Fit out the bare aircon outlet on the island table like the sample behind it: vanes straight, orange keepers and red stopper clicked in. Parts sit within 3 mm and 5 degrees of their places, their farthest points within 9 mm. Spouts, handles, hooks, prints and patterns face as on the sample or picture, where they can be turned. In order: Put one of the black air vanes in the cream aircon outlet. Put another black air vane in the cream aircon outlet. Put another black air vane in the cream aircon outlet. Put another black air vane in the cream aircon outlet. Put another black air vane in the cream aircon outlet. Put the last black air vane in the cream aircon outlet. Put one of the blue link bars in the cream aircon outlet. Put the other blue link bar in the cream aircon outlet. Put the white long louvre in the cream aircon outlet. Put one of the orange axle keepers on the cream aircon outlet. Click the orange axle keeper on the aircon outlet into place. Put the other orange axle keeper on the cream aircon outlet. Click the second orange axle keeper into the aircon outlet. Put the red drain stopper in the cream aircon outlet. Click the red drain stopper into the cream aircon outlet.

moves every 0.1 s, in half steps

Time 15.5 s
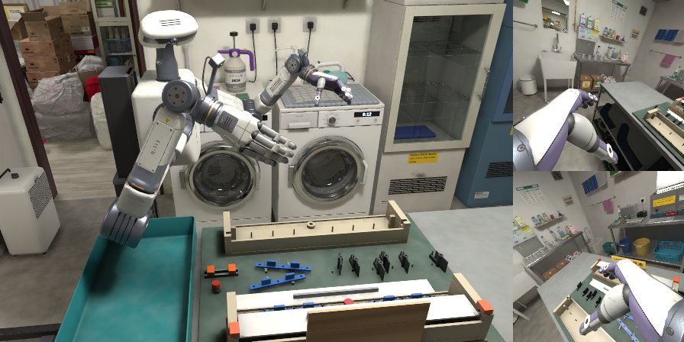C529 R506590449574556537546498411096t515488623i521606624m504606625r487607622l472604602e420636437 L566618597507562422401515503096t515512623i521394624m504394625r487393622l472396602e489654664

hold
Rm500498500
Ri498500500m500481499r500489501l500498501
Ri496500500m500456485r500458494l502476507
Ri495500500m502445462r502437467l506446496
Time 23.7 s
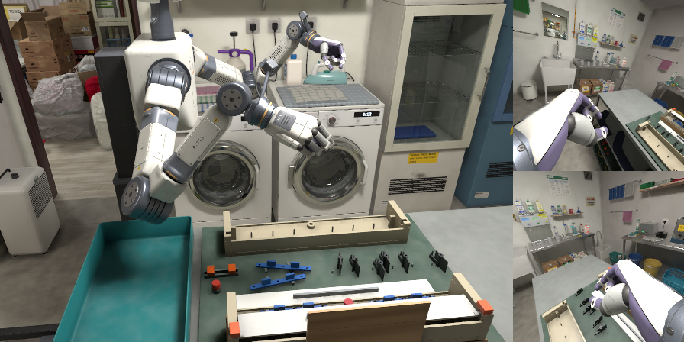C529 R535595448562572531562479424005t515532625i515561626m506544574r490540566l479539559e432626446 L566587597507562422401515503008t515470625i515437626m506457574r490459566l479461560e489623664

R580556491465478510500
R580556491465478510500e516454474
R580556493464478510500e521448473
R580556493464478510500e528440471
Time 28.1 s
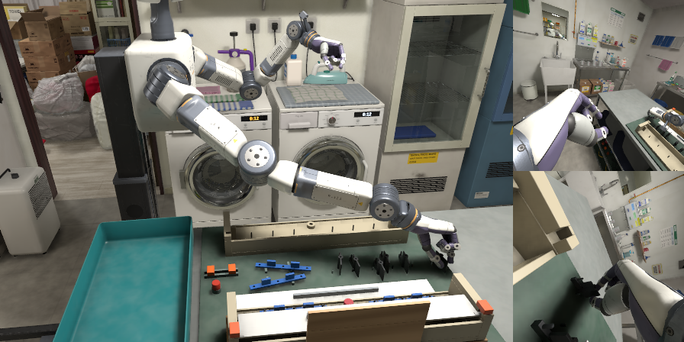C529 R611669439533585458594478527001t515535625i516559626m506544574r490540566l479539559e496616471 L566587597507562422401515503008t515470625i515437626m506457574r490459566l479461560e489623664

Rt500506500i501494500
Rt500506500i501494500
R500496500t500506500i501495500
R500486500t500505498i500494498
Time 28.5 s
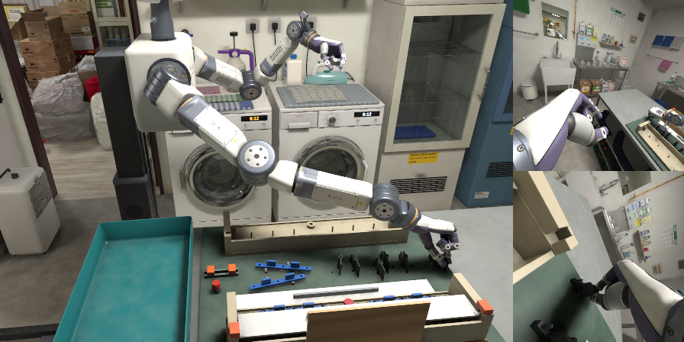C529 R611669439533585458594477527000t515540626i517554626m506544574r490540566l479539559e496616471 L566587597507562422401515503008t515470625i515437626m506457574r490459566l479461560e489623664

R500470500t501508496i501491496m500500497r500500497l500500498
R500452500i501493497
R498434499t501509497i501496498m500500497r500500497l501500497
R495424503i501498498m500500497r500500497
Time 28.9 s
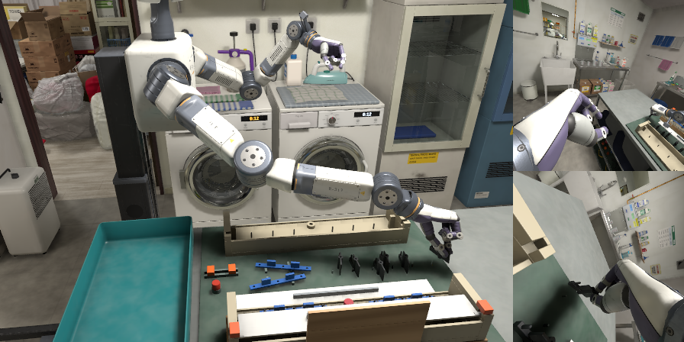C529 R611661439533585458594478527000t515537625i517550625m506544571r490540563l479539557e494615468 L566587597507562422401515503008t515470625i515437626m506457574r490459566l479461560e489623664

R484426518500502500500m500500497r500500497l501501498
R467436538500504500500m500500497r500500497l500500498
R446456559500508500500
R434476574500510500500m500500497r500501498l500501498
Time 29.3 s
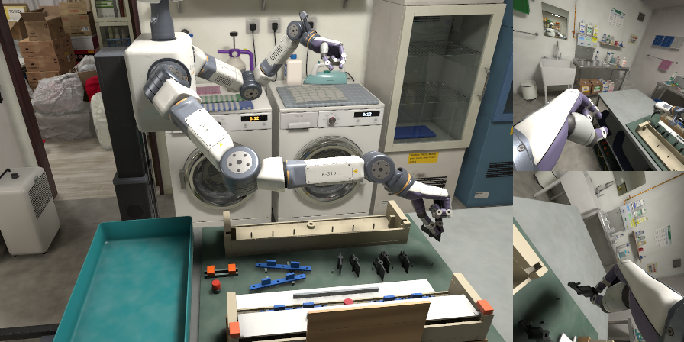C529 R604649446531584456594478524000t515537625i517550625m506544567r490540560l479539554e486615460 L566587597507562422401515503008t515470625i515437626m506457574r490459566l479461560e489623664

R426492584500510500500
R423500587500510500500
R423502589502510501500t502510497m500501499r499501499l500501499e451518477
R423502589502510501500
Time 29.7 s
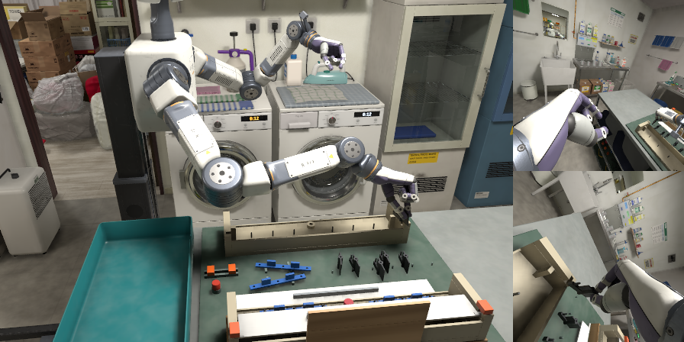C529 R590648462529584455596477518000t515537625i517550625m506544565r490541558l479541553e475620454 L566587597507562422401515503008t515470625i515437626m506457574r490459566l479461560e489623664

R429508583502508501500
R439522571499506502500 L500500500
R455538551499506502500
R477550528
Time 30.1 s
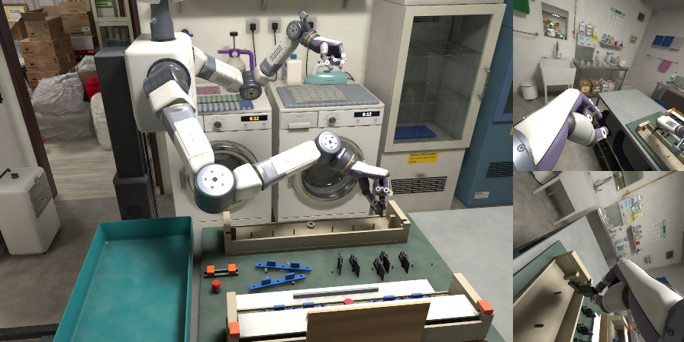C529 R579652474527584453596477514000t515537625i517550625m506545565r490541558l478541553e470624454 L566587597507562422401515503008t515470625i515437626m506457574r490459566l479461560e490623664

R493550510
R499540502
R500524500
hold
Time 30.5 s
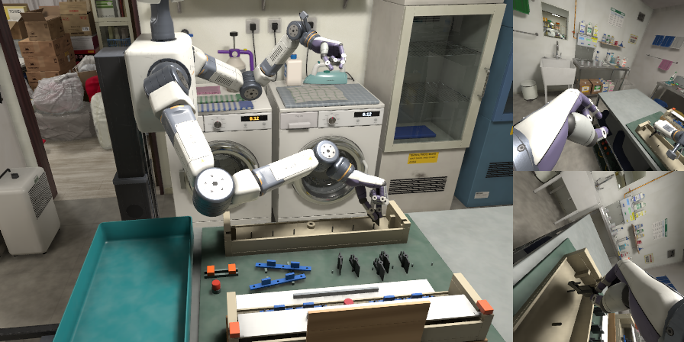C529 R578659475526584453596477513000t515537625i517550625m506545565r490541558l478541553e469627455 L566587597507562422401515503008t515470625i515437626m506457574r490459566l479461560e490623664

R500504500
R500502500
hold
R500502500
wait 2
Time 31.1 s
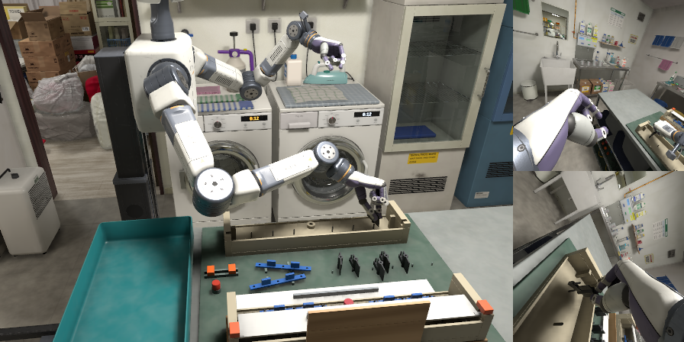C529 R578659475526584453596477514000t515537625i517550625m506545565r490541558l478541553e469627455 L566587597507562422401515503008t515470625i515437626m506457574r490459566l479461560e490623664

R500500500502502501500
R502500501501504502500
R504502499502510507500
R506504500503514509500
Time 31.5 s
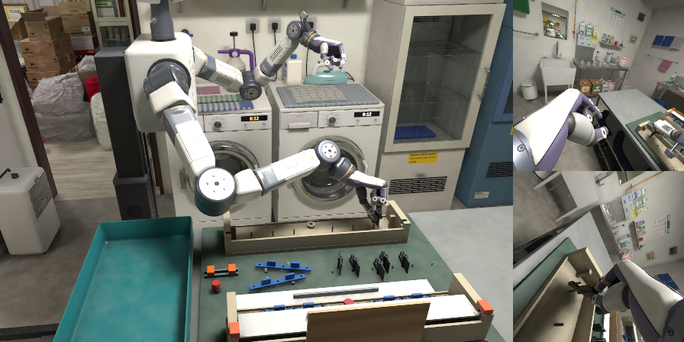C529 R578660475522585453598480509000t515537625i517550625m506545565r490541558l478541553e470628456 L566587597507562422401515503008t515470625i515437626m506457574r490459566l479461560e490623664

R506504500505516512500
R506504502505516512500
R504502501503512509500
R501502502502508507500
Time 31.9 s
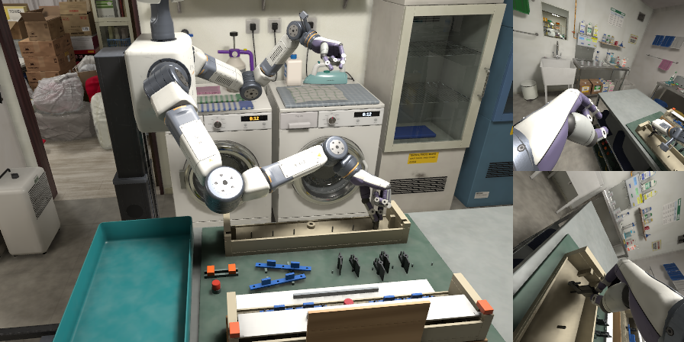C529 R579661475512588454599486500000t515537625i517550625m506545565r490541558l478541553e475629460 L566587597507562422401515503008t515470625i515437626m506457574r490459566l479461560e490623664

R502502501t503511497i500498499r500501499
R502506501
R500510500
R500514500
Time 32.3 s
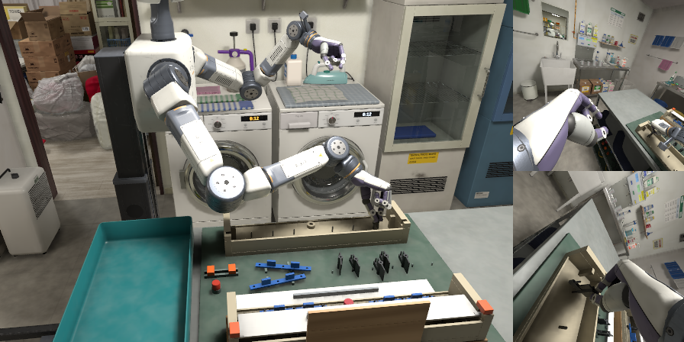C529 R579662475511588454599487499000t516538625i517551625m506545565r490542557l478541552e476629461 L566587597507562422401515503008t515470625i515437626m506457574r490459566l479461560e490623664

R500516500
R500520500
R499524502
R499524502
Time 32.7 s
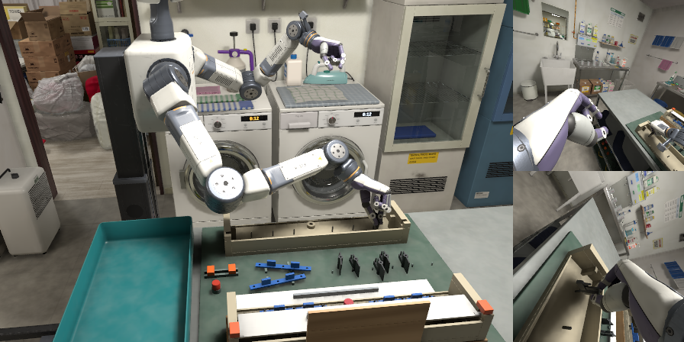C529 R579664475511588454599487499000t515538625i517552626m506545565r490542557l478541552e475630462 L565587597507562422401516503008t515470625i515437626m506457574r490459566l479461560e490623664

R499518502
hold
hold
hold
hold
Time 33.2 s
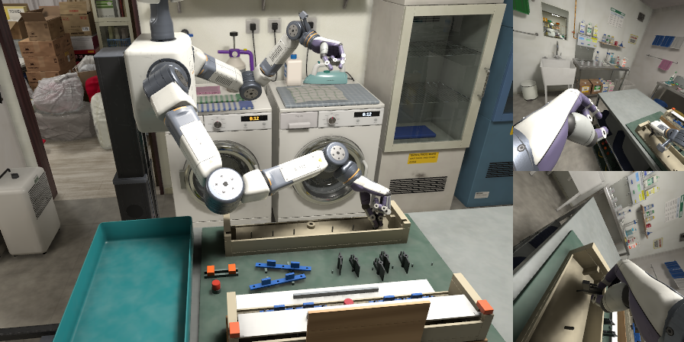C529 R579665474511588454599487499000t514539625i517552626m506545565r490542557l478541552e475631462 L565587597507562422401515503008t515470625i515437626m506457574r490459566l479461560e490623664

R501500504
R499492504
R499482504
R499472502
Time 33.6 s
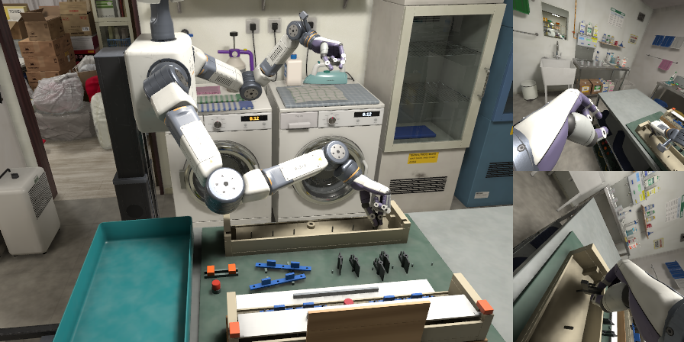C529 R579664475511588454599488499000t515538625i517552626m506545565r490542557l478541552e475630461 L566587597507562422401515503008t515470625i515437626m506457574r490459566l479461560e490623664

R500468500
R500476500
R500486500
hold
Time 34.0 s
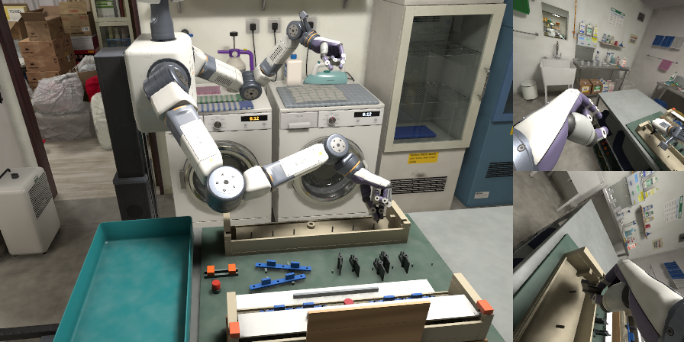C529 R579659475511588454599487499000t515538625i517552626m506545565r490542557l478541552e476629461 L566587597507562422401515503008t515470625i515437626m506457574r490459566l479461560e490623664

hold
hold
hold
R500502500496502499500
R501502502492502500500
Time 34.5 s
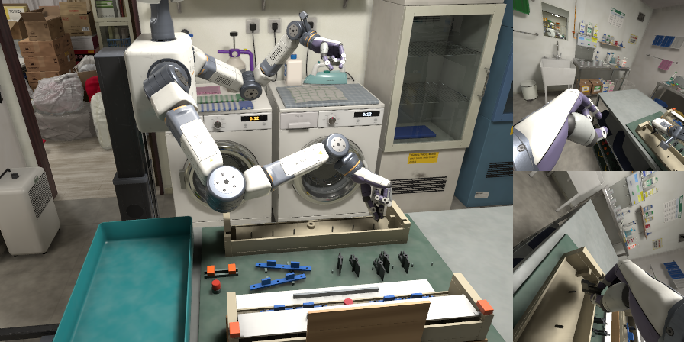C529 R579659475511588453599487499000t515538625i517552626m506545565r490542557l478541552e476629461 L566587597507562422401515503008t515470625i515437626m506457574r490459566l479461560e490623664

R501504504485502502500
R501506504477504501500
R501510504468506503500
R500512506460506502500
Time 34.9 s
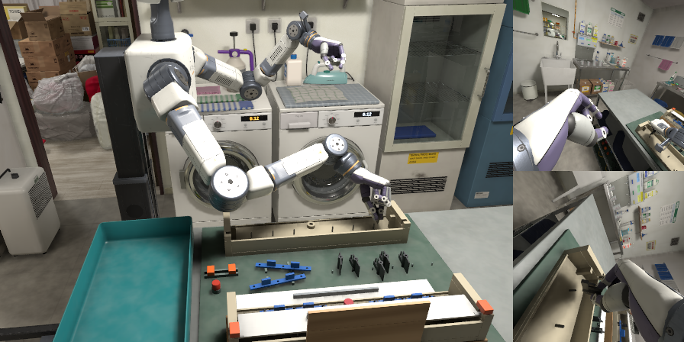C529 R579660475509581442599488498000t515538625i517552626m506545565r490542557l478541552e478630464 L566587597507562422401515503008t515470625i515437626m506457574r490459566l479461560e490623664

R500512506458506502500
R500512506458506502500e522506530
R501510504462506501500e523504528
R501508504468506501500
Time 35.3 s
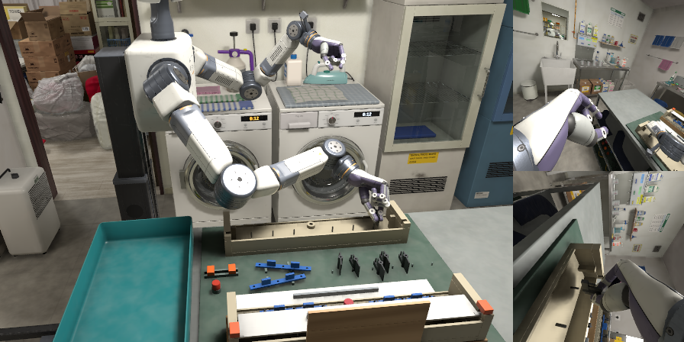C529 R579661475506563422599488498000t515538625i517552626m506545565r490542557l478541552e482632469 L566587597507562422401515503008t515470625i515437626m506457574r490459566l479461560e489622664

R499508502479504502500
R501504502487502500500
R500502500494502500500
hold
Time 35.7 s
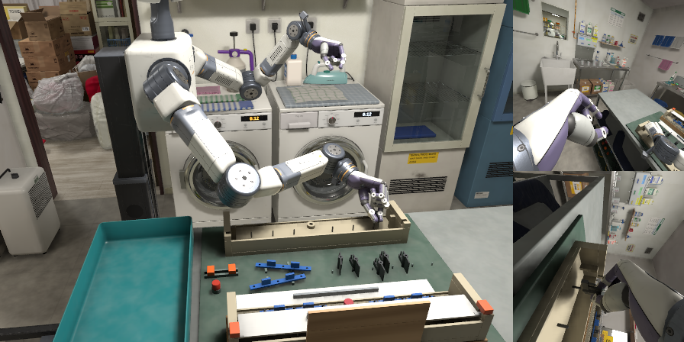C529 R579662476504554416599488497000t515538625i517552626m506545565r490542557l478541552e484633472 L566587597507562422401515503008t515470625i515437626m506457574r490459566l479461560e489623664

hold
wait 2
R500502500498500501500
hold
hold
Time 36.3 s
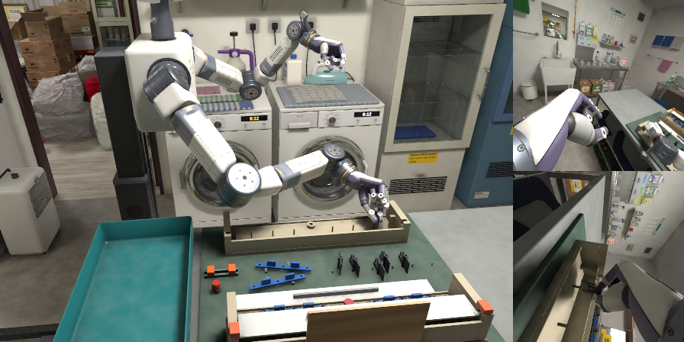C529 R579662475503553415599489496000t515538625i517552626m506545565r490542557l478541552e484633472 L566587597507562422401515503008t515470625i515437626m506457574r490459566l479461560e489623664

hold
R499498502502498501500
hold
R500502500499498502500
R500508500
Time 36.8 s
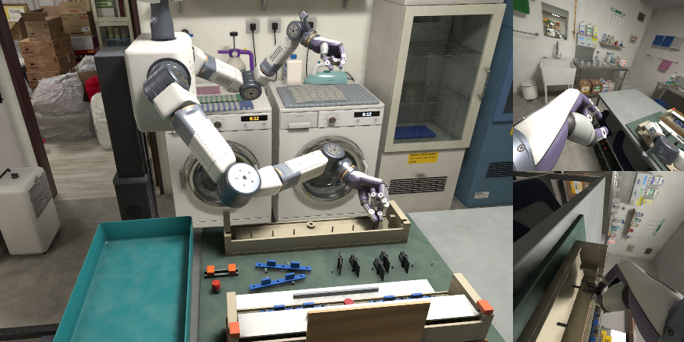C529 R579662476504553415599489497000t515538625i517552626m506545565r490542557l478541552e484633472 L566587597507562422401515503008t515470625i515437626m506457574r490459566l479461560e489623664

R500510500
R500512500
R500516500
R499520502
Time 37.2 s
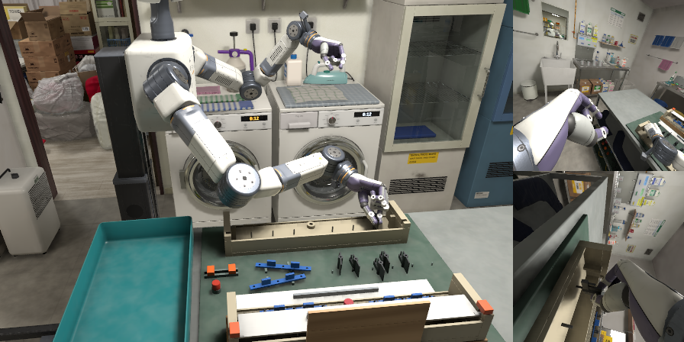C529 R579664476503553415599490498000t515538625i517552626m506545565r490542557l478541552e484633473 L566587597507562422401515503008t515470625i515437626m506457574r490459566l479461560e489623664

R499520502
R502516501
R502510501
R500504500
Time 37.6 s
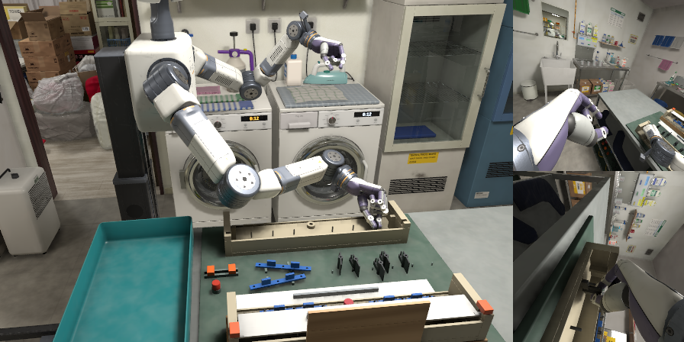C529 R579668476503553415599490498000t515538625i517552626m506545565r490542557l478541552e483634474 L566587597507562422401515503008t515470625i515437626m506457574r490459566l479461560e489623664

hold
hold
hold
Rt501505499i500498500
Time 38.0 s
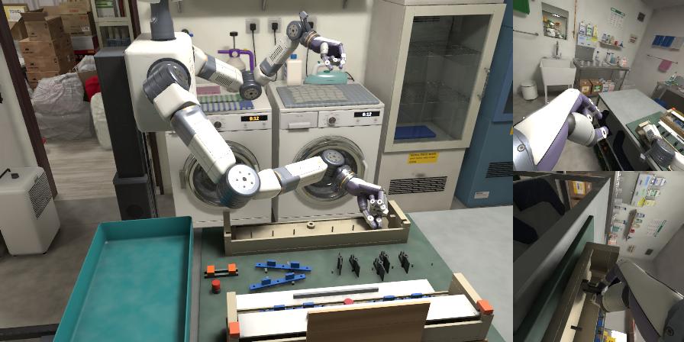C529 R579668476504553415599489498000t515538625i517552626m506545565r490542557l478541552e483634473 L566587597507562422401515503008t515470625i515437626m506457574r490459566l479461560e489623664

Rt500499500i500501500
Rt500498500i500502501
Rt501495500i500503501
Rt501491500i499510500m500499502r500500502l500500502
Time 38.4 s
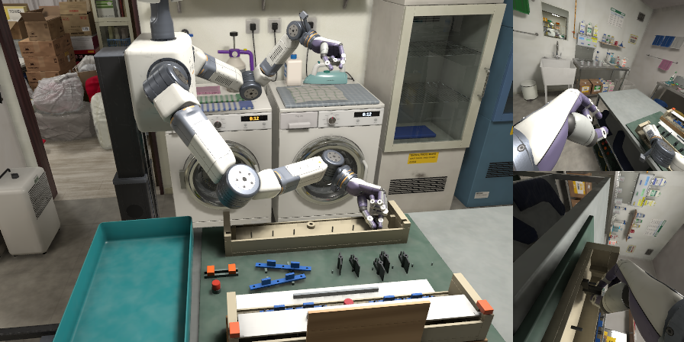C529 R579668476504553415599490498000t515536625i517555627m506545565r490542557l478541552e483634473 L566587597507562422401515503008t515470625i515437626m506457574r490459566l479461560e489623664

Rt500494499i499508499m500499505l500500503
Rt499498500i499505499m500500506r500498506l501498505
Rt499501500l501498504
R500496500m500500502r500500503l500500502
